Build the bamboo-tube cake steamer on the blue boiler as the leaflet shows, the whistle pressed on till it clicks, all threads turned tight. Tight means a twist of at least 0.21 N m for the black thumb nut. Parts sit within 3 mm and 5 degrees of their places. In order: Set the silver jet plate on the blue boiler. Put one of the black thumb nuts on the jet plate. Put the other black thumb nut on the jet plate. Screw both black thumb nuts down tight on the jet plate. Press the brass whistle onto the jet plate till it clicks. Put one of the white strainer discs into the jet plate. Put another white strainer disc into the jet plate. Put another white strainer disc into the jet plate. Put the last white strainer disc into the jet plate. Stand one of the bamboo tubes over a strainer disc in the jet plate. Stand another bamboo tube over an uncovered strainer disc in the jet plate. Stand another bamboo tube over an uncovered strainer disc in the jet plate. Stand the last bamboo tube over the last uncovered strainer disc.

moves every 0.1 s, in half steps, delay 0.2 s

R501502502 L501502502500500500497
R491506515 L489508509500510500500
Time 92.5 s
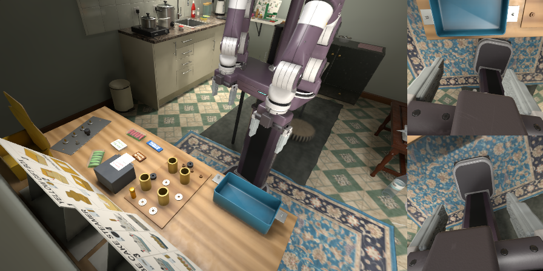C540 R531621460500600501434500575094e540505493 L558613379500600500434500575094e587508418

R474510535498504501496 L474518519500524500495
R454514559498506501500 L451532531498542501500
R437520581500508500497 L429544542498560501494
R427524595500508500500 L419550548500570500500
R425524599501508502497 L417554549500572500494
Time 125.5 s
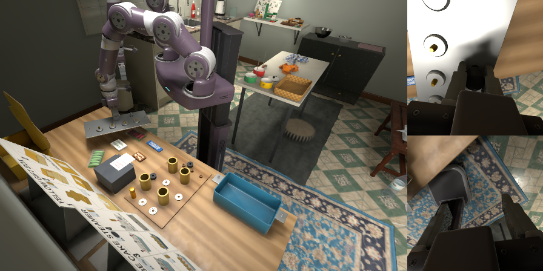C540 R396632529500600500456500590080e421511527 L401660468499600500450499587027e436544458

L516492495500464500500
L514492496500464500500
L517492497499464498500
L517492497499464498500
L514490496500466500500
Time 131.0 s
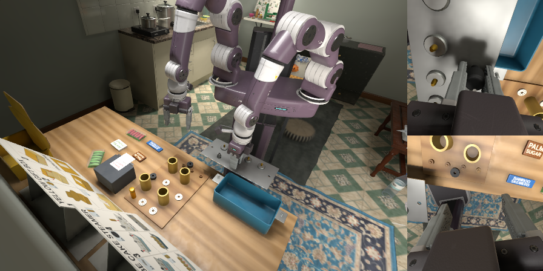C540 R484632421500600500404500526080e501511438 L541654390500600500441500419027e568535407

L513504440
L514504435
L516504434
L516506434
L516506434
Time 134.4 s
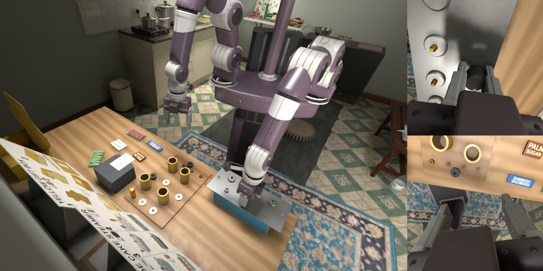C540 R484632421500600500404500526080e501511438 L548666357500600500441500419027e574552386

R460572459 L501480502
R448590447498500501490 L504456502
R445598442 L509424504
R445596442499500503490 L520404506500496500500
R445594442 L560428513500476500500
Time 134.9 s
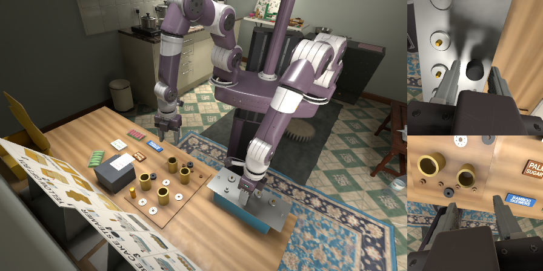C540 R474650411501600501404501526055e490525427 L548659358500600500441500419045e575548388

R447592446497500502496 L600468520502454499500
R457576454 L618494523502444499500
R470556467 L622502523502442499500
R484530482 L624504525502442499500
L623504527502442499500
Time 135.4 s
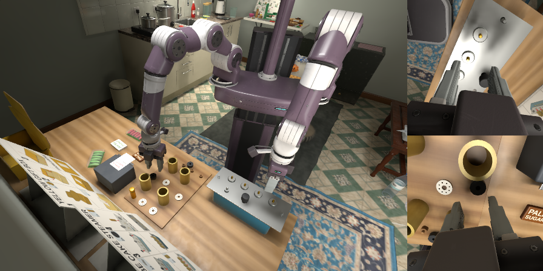C540 R460674395501600501404501526041e478554415 L573646362499600499477499403045e591529391

L623506527502442499500
R501500502 L625506526501442497500
L625506526501442497500
L622506526501444497500
L621506524501444497500
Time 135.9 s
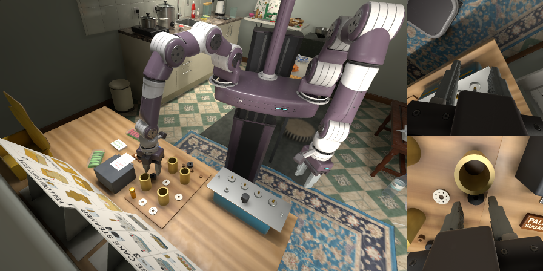C540 R459675395500600500404500526041e478556415 L602646367499600500526500403045e607525390

L616506524502446499500
L594504522502456499500
L566504516501470497500
L536504508501484497500
hold
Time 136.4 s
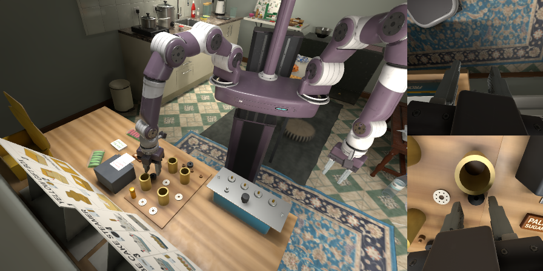C540 R459675395500600500404500526041e478556415 L631647373499600500567501425045e628524391

hold
L501502502499500498500
hold
hold
hold
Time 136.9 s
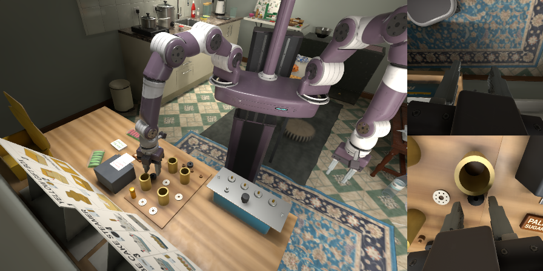C540 R459675395500600500404500526041e478556414 L634647373500600500570500429045e631524391

hold
R498502501
R497502499
hold
R501500502
hold
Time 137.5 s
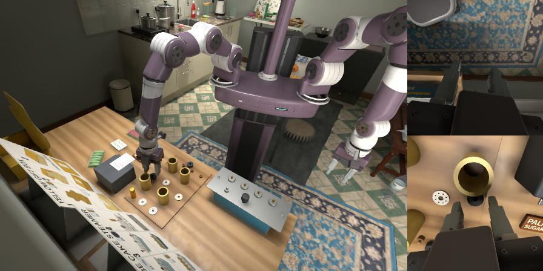C540 R459675394500600500404500526041e478556414 L634647373500600500570500429045e631524391

hold
R500516500
R500532500
R501538502
R501534502500502500500
R501522502
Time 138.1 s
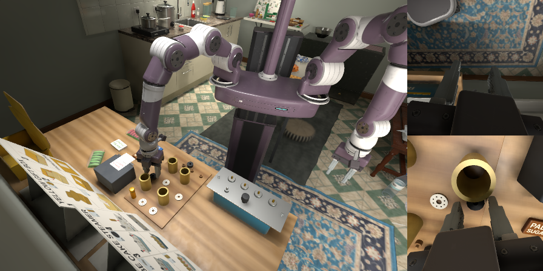C540 R459681394500600500404500526041e477561414 L634647373500600500570500429045e631524391

R500512500501500502478
hold
hold
hold
R501496502
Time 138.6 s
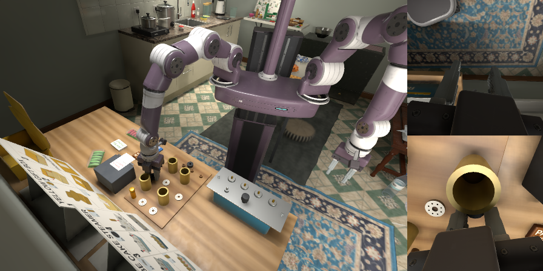C540 R459684394500600501404500527028e477564413 L634647373500600500570500429045e631524391

R503474501
R508450497
R535426488
R565414476
R594432463
R615460454501500497500
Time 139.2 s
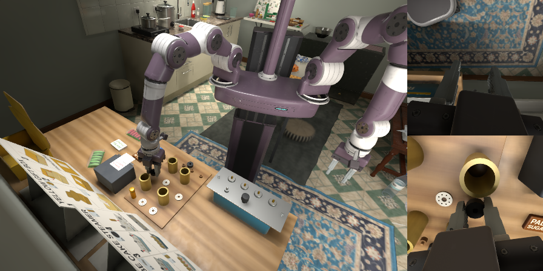C540 R462673393499600500404499527028e481553413 L634647373500600500570500429045e631524391

R622476450
R624482449
R625486451
R625486451
R626484453
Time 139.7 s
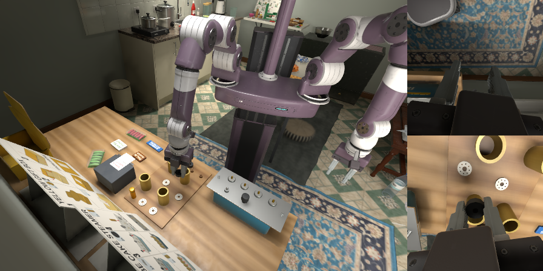C540 R491661381499600501404499527028e503541405 L634647373500600500570500429045e631524391

R625484451
R625484451
R625484451
R625484451
R624484449
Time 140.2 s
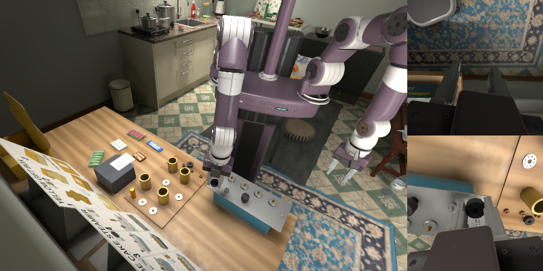C540 R525656367499600501404498527028e527539400 L634647373500600500570500429045e631524391

R623486452
R623486452
R623488452
R620496454
R591514465498500497500
